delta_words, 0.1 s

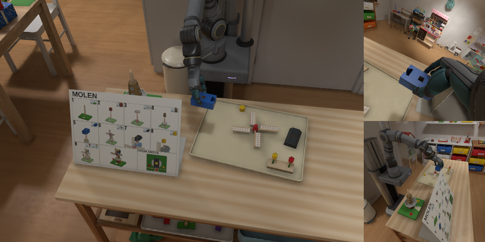R 36 800 815, 32 94 -12, -34 0 -94, 25, tips 13 14 105, 13 65 105, 5 37 53. Base. Camera 1055, -3 75 66, 100 5 0

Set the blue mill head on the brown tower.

R left 32 up 36 away 10 cw 11 close 16t501517497i502483497m500500500 B500500500
